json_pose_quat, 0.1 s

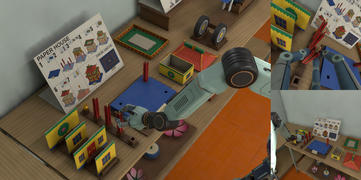R 619 -288 130, 52 -67 -53, -79 -61 0, 17, tips 0 -25 147, 10 7 147, -11 7 147. Base. Camera 819 746 1394, -17 -67 -72, -97 24 0
{"arm": {"position": [0.619, -0.288, 0.130], "rotation": [0.214, 0.784, -0.386, 0.437], "gripper": 0.017, "thumb": [0.000, -0.025, 0.147], "index": [0.010, 0.007, 0.147], "middle": [-0.011, 0.007, 0.147]}, "base": [0.000, 0.000, 0.000]}

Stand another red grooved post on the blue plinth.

{"arm": {"gripper": 0.000, "thumb": [0.000, -0.023, 0.147], "index": [0.008, 0.003, 0.145], "middle": [-0.006, 0.003, 0.145]}}
